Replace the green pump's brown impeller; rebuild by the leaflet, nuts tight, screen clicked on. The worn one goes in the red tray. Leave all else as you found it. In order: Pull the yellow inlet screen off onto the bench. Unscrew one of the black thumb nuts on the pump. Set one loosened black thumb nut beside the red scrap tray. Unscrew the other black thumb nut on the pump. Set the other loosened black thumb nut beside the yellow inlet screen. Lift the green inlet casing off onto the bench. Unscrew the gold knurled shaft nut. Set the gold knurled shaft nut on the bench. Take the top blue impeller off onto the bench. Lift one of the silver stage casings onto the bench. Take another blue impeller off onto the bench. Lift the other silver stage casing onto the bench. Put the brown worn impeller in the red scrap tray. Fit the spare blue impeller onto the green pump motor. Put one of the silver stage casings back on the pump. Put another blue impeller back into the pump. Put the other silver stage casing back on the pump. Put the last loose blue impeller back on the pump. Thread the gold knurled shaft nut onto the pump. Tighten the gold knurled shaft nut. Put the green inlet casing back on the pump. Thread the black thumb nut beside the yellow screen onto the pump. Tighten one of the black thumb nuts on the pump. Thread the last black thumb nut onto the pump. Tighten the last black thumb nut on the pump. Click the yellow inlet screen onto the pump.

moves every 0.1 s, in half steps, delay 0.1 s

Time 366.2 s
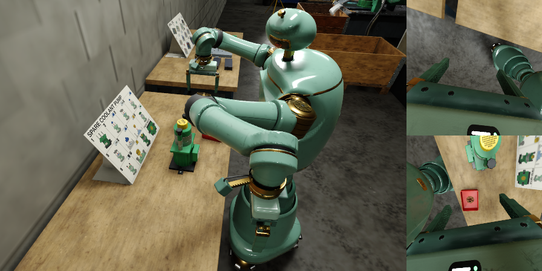C538 R500628493499600500401499516110e516591562 L528623328499600500512500599110e498587391

hold
hold
hold
hold
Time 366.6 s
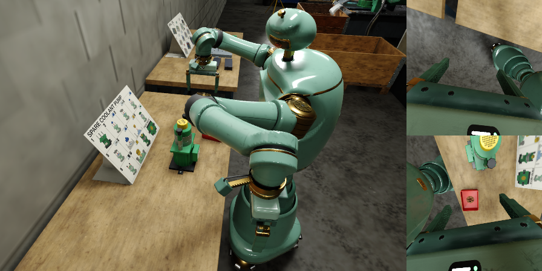C538 R500628493499600500401499516110e516591562 L528623329499600500512500599110e498587391

done
